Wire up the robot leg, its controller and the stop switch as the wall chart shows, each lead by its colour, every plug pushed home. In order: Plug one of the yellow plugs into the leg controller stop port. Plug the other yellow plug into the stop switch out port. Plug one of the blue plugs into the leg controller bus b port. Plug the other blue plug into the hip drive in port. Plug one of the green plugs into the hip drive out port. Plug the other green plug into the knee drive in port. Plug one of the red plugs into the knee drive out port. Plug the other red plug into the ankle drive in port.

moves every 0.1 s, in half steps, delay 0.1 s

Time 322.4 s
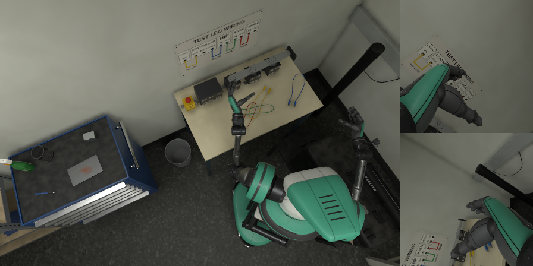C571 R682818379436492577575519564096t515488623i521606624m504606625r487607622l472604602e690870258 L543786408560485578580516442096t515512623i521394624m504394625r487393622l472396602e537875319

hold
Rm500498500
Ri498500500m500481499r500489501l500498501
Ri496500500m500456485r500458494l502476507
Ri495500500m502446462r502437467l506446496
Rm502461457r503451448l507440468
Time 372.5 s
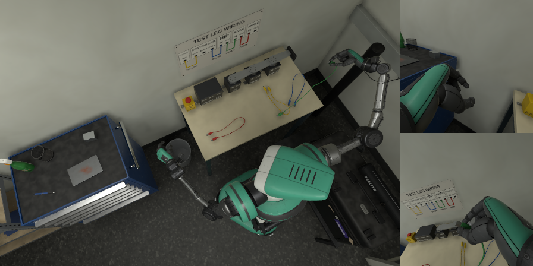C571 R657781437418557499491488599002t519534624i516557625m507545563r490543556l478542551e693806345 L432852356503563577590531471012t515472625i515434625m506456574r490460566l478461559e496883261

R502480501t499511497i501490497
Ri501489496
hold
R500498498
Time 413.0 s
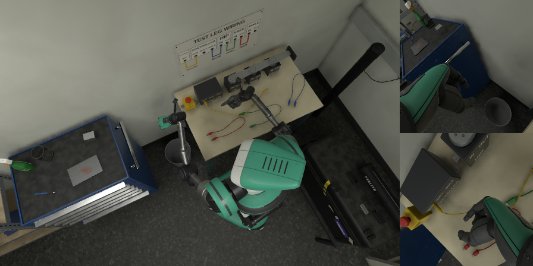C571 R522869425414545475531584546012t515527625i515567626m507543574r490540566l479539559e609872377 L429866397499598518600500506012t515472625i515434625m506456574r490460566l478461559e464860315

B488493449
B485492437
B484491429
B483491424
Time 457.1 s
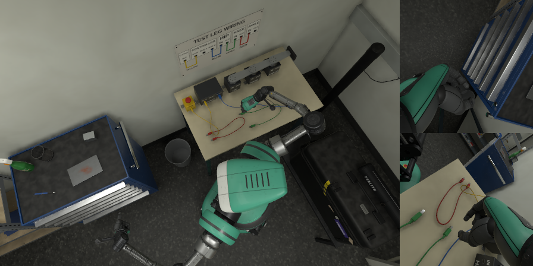C571 R557869415493598520414505449013t514527625i515567626m506543574r490540566l479539560e626791359 L370854255483545588526416548013t515473624i515433625m506457574r490460566l478461560e455836184

R578510514505466478500
R576508514503466479500
R576508516503466479500
R574510517501466479500
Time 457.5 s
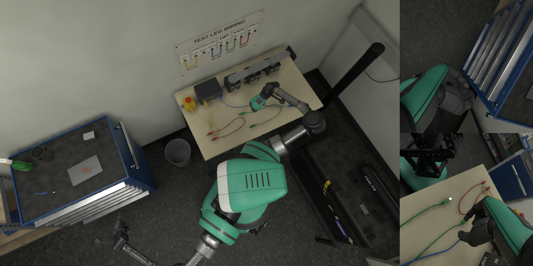C571 R574872418502597524431518430013t514527625i515567626m506543574r490540566l479539560e625790359 L370854255483545588526416548013t515473624i515433625m506457574r490460566l478461560e455836184

R572510515499466478500
R572508515495466479500
R570508516495466479500e489504521
R567508514494468477500
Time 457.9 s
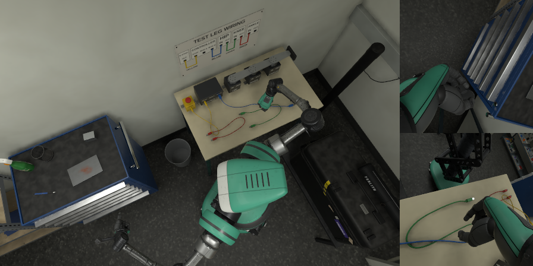C571 R589874422511596525453527416013t514527625i515567626m506543574r490540566l479539560e623789362 L370854255483545588526416548013t515473624i515433625m506457574r490460566l478461560e455836184

R565508513492468477500
R561508514490468478500
R559508514487470479500
R557508515484472477500
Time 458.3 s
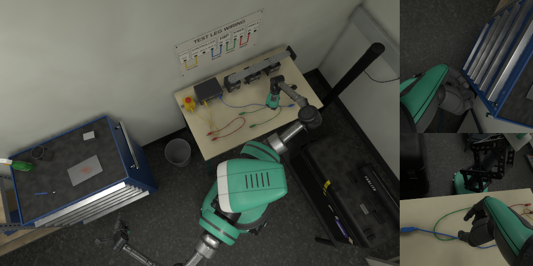C571 R603876424520595523478528407013t514527625i515567626m506543574r490540566l479539560e620789367 L370854255483545588526416548013t515473624i515433625m506457574r490460566l478461560e455836184

R553506514484472475500
R548506513482472476500
R547506513480474478500
R544508512478476479500
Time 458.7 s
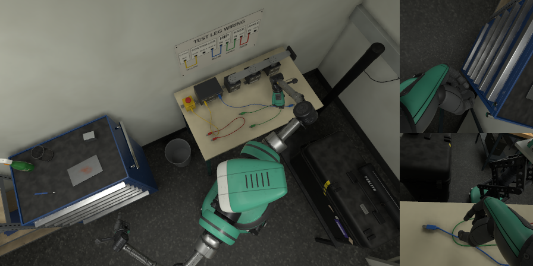C571 R615877427531594517501518402013t514527625i515567626m506543574r490540566l479539560e616791373 L370854255483545588526416548013t515473624i515433625m506457574r490460566l478461560e455836184

R540518511476478477500
R536528512473480476500
R530534511473480476500
R525534508476482479500
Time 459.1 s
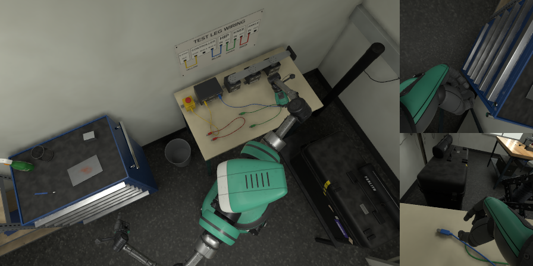C571 R624881429543590507518499402013t514527625i515567626m506543574r490540566l479539560e611797381 L370854255483545588526416548013t515473624i515433625m506457574r490460566l478461560e455836184

R516522504485488487500
hold
hold
hold
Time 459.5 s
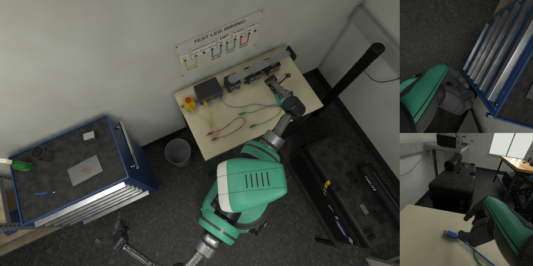C571 R628885430551586501526486405013t514527625i515567626m506543574r490540566l479539560e608803386 L370854255483545588526416548013t515473624i515433625m506457574r490460566l478461560e455836184

R511522510
R521544519
R526558520500500498500
R521552518t500504500i500495500
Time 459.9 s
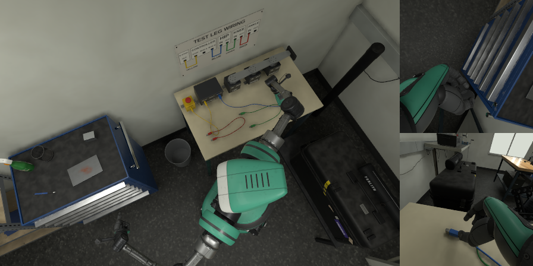C571 R630890431551586501526486405013t514527625i515567626m506543574r490540566l479539560e607807387 L370854255483545588526416548013t515473624i515433625m506457574r490460566l478461560e455836184

R511540510t501506500i501493500
R505524503t501506500i501493500
R502510500t500506500i501493500
R500506500t500506499i500498499
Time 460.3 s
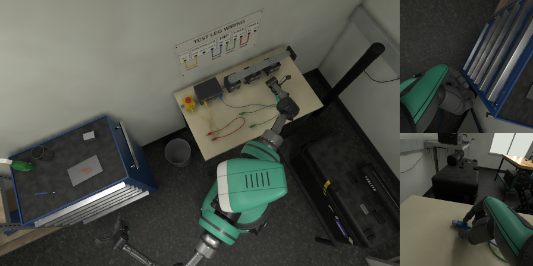C571 R633898434552585501526485404005t515532625i516562626m506543574r490540566l479539560e604815390 L370854255483545588526416548013t515473624i515433625m506457574r490460566l478461560e455836184

R500506502500500502500t500506499
Rt500505500
hold
Rt501505498i501491498m500500499r500500499l500500499
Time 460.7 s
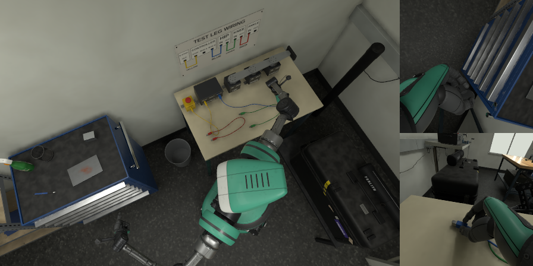C571 R633898434552585501525485404000t515538624i516561625m506543574r490540566l479539560e604815390 L370854255483545588526416548013t515473624i515433625m506457574r490460566l478461560e455836184

R498500500m500500498r500500498l500501498
R498484500503498503500t500504498m500500497r500500497
R494462501504494507500t500505498i501492498l500501498
R488444501508488515500t500504499m500500498e530438472
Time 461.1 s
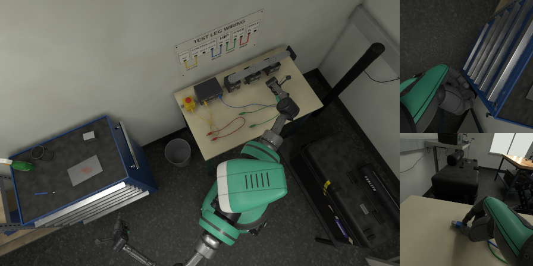C571 R633897434551586502526486404000t516541623i516556625m506543572r490541564l479540558e604813389 L370854255483545588526416548013t515473624i515433625m506457574r490460566l478461560e455836184

R477442499513482521500t500505499i500496499r500500499l500500498e535424458
R471458499517478527500t499497501i499502501m500500503r500500503l500499503
R463478501515476529500t500501501i500499501m500500504
R458492504515476529500i500498501
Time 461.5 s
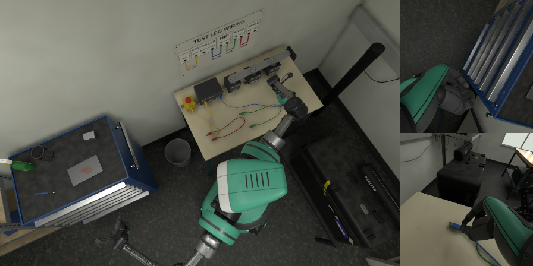C571 R628887434539591515538499408000t515542623i516555625m506543571r490540563l479539557e610799382 L370854255483545588526416548013t515473624i515433625m506457574r490460566l478461560e455836184

R454498505515476527500i500496500
R456500505513478526500t500506498i501494498l500500499
R472500503508486517500t502516494i503484493m500500497r500500497l501500498
Rt501511496i502490496l501501497
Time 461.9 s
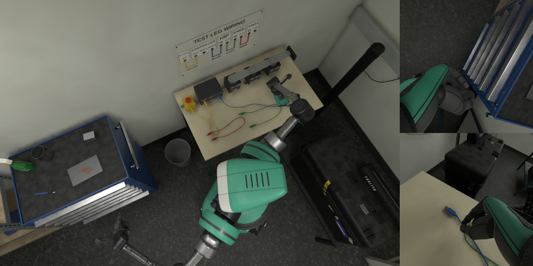C571 R618886436517594529552517416000t515542624i516553626m506543574r490540566l478539560e614792376 L370854255483545588526416548013t515473624i515433625m506457574r490460566l478461560e455836184

Rt500504499i500496499m500500497r500500497
Ri500497499m500500497r500500497l500500497
R502500500499504494500t500502499i500498499l500500499
R509500494494512485500t500496500i500504500m500500501r500500501l500500501
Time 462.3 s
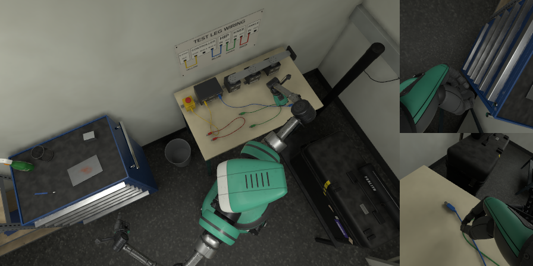C571 R617886436514594531554519418000t515542624i516553626m506544570r490540562l479540556e615791375 L370854255483545588526416548013t515473624i515433625m506457574r490460566l478461560e455836184

R516502490490518478500t500488500i499511500m500500504r500500503l500499502
R522502488488520476500t500485500i499513500m500500505r500500504l500499503
R526502487487520474500m500500502r500500502l500500502
R529502485486520475500m500500501r500500502
